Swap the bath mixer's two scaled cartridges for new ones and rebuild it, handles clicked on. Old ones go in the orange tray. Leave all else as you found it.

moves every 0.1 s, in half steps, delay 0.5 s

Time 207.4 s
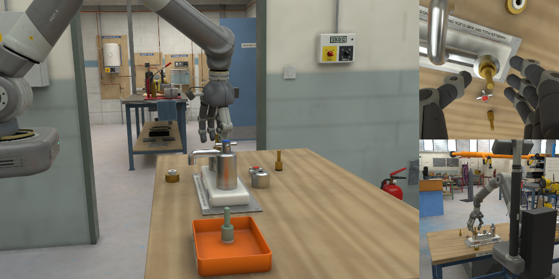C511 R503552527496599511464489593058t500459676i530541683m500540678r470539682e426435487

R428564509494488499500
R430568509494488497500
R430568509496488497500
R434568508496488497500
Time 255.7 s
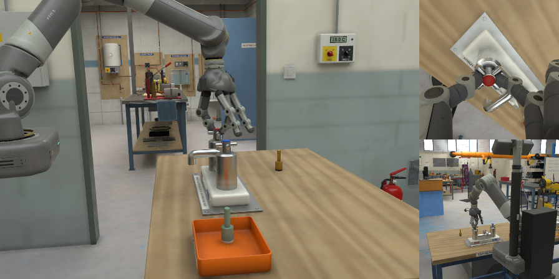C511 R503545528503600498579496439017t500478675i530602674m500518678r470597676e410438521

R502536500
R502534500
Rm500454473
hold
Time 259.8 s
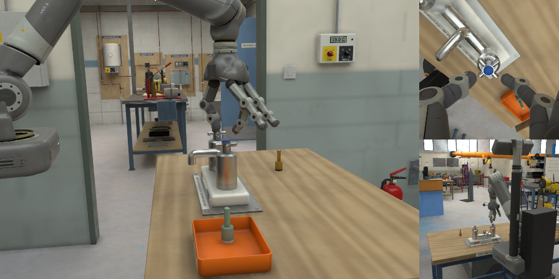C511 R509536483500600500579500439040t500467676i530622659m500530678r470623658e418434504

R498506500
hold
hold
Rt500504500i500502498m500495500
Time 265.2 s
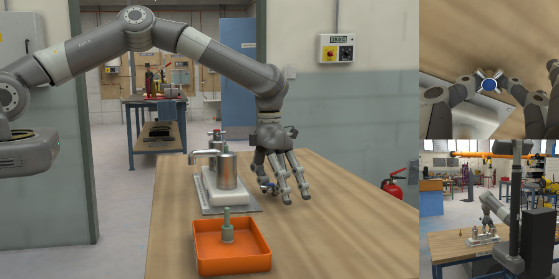C511 R539581488502600495553495415016t500479674i530598675m500518677r470595676e449472513

Rt500522491m500463481
R500502500t500507497m500487495
R500500500t500499500m500501500
Rt500498500m500501500
Rt500496500m500502499
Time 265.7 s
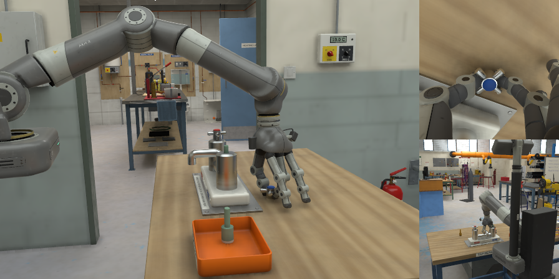C511 R539582488503600496553495415016t500479674i530598675m500518677r470595676e450472513

Rt500495500m500502499
Rt500484501i500513492m500514499r500515492
Rt500472501i500519488m500522500r500519489
R500494500t500467501i500520487m500521501r500519489
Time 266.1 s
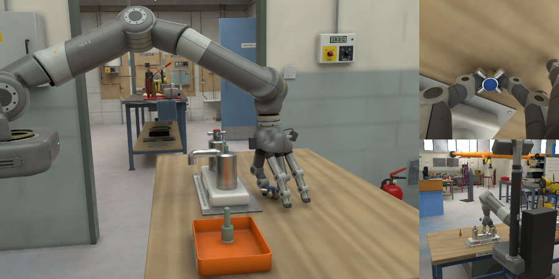C511 R539582488503600496553495415019t500478674i530598675m500521678r470595676e450472513

R500468500t500469500i500514489r500516489
R498438500t500488500i500509493r500512491
R492416499t500504501m500502500e478460499
R484410498502498502500t500510501r500504496e472456498
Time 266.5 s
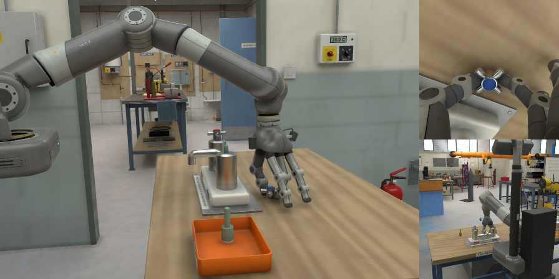C511 R539582488503600495553495415035t500471674i530604672m500528678r470602673e450472513

R472410496502496502500i500505496
R461416492502496502500t500505500
R445424490502496502500i500502498r500501499
R433436488502494502500
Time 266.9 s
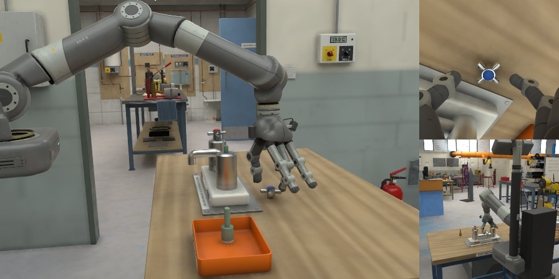C511 R538573488503600495553494415080t500442675i530620661m500545679r470621660e448469513

R423450486503494505500
R419462486503494505500
R429476487503492505500
R445486492
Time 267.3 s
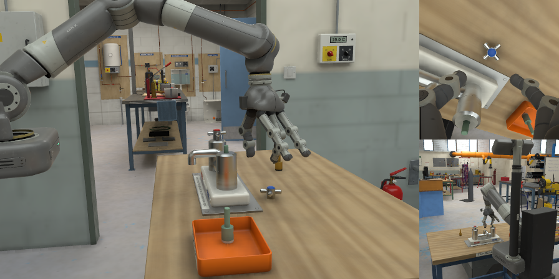C511 R531553487503600497555496417071t500451676i530624657m500546678r470624657e439456512

R470496495499496504500
R490500498500498502500
hold
hold
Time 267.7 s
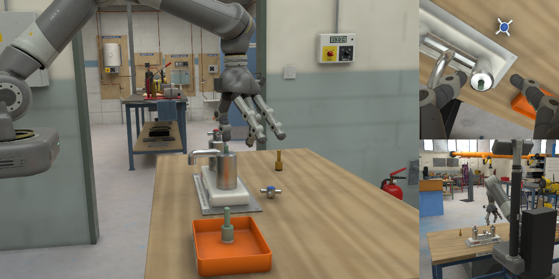C511 R514543484502600500559499419071t500451676i530624657m500546678r470624657e425441509

R500534498e516516513
R500566498
R502570500
R500552500500500500500
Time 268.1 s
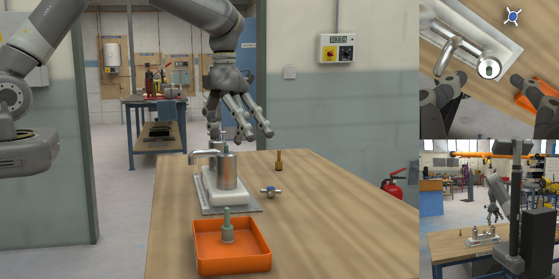C511 R509542483501600500561500421071t500451676i530624657m500546678r470624657e420437507

R498526500
R500506500
hold
hold
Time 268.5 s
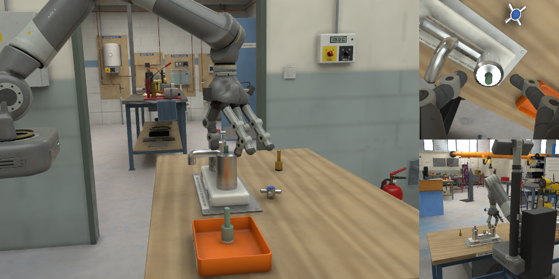C511 R509551482500600500561500421071t500451676i530624657m500546678r470624657e423440509

Rt500508500m500491500
Rt500512500m500488500
Rt500512500m500488500
Rt500512500m500487500
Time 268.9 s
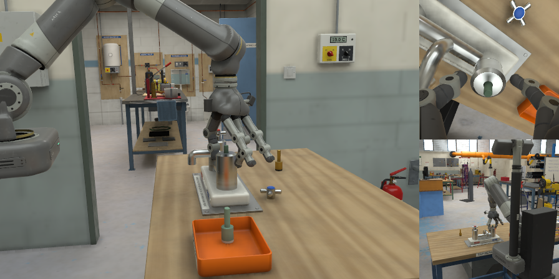C511 R509556482500600500561500421071t500452676i530624657m500546678r470624657e426442510

Rt500502500m500496499
Rt500506498i500496504m500487496r500496504
Rt500511496i500493506m500479493r500493506
Rt500514496i500493506m500477493r500493506
Rt500516496i500492506m500477493r500492506
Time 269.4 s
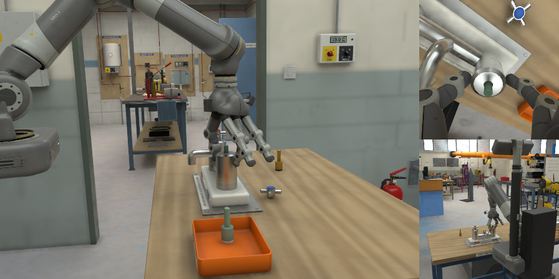C511 R509556482500600500561500421053t500460676i530624657m500536679r470624657e425442510

Ri500492506r500492506
R500492500i500492506r500492506
R500476500i500492505r500492505
R500456500i500492505r500492505
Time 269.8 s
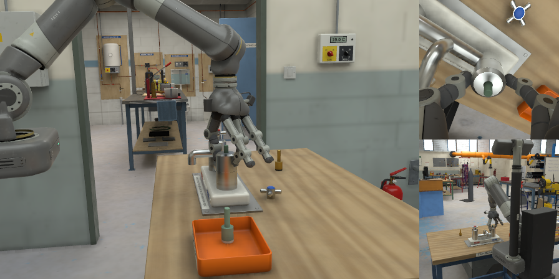C511 R509556482500600500561500421050t500461676i530620661m500534678r470620661e425442510

R500436500i500494504r500493504
R500432500i500493504r500492504
R500438500
R500456500i500498501r500494503
